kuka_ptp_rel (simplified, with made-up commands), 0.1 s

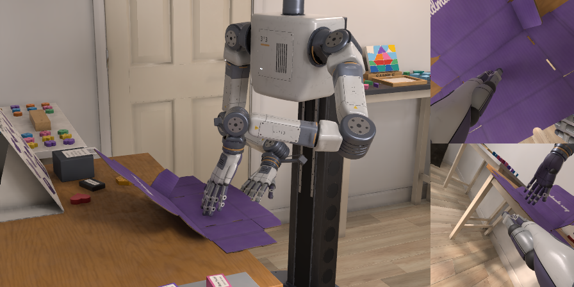R joints -3 14 -76 105 -47 -60 65, 271 106 745, 29 13 -95, 86 40 32, 29, tips 55 104 75, 26 143 97, 4 153 102, -18 145 97, -40 122 85. L joints 41 40 -50 101 57 -93 33, 466 189 871, -54 5 -84, -82 22 53, 30, tips 55 -104 75, 27 -144 96, 4 -154 101, -18 -145 98, -40 -121 88. Torso joints 746. Base. Camera 1541 1381 1493, -62 -73 -28, -77 64 0

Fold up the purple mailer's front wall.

R: PTP_REL {A1 1.32, A2 -0.12, A3 0.45, A4 -0.08, A5 1.68, A6 0.03, A7 -0.67}
R: GRIP(29.6)
L: PTP_REL {A1 -0.01, A2 0.02, A3 0.01, A4 0.05, A5 0.00, A6 -0.01, A7 0.02}
L: GRIP(26.5)
